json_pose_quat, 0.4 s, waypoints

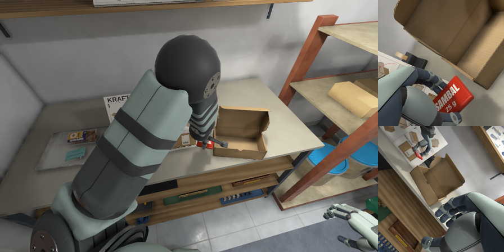R 403 -218 201, 17 19 -97, 64 72 26, 37, tips 13 14 104, 18 64 105, 4 64 105, -10 64 102. L 515 218 122, -2 -1 -100, -94 -34 2, 42, tips 12 -12 104, 20 -66 105, 5 -67 105, -8 -36 47. Base. Head 33 47. Camera 121 43 681, 57 37 -73, 54 -84 0
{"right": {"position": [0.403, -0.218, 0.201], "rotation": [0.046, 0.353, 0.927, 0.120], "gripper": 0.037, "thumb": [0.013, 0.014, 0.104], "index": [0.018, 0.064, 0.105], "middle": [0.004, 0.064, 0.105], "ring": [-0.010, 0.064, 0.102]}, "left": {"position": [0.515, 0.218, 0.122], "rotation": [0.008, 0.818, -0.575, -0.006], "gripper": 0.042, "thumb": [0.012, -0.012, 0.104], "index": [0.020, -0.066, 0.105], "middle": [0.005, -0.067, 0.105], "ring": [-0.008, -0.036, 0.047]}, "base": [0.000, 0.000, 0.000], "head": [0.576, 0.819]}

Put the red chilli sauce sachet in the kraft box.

{"right": {"position": [0.403, -0.219, 0.201]}, "left": {"position": [0.582, 0.120, 0.112], "rotation": [-0.002, 0.816, -0.578, 0.002], "gripper": 0.028, "thumb": [0.015, -0.033, 0.100], "index": [0.018, -0.051, 0.102], "middle": [0.005, -0.061, 0.104]}}
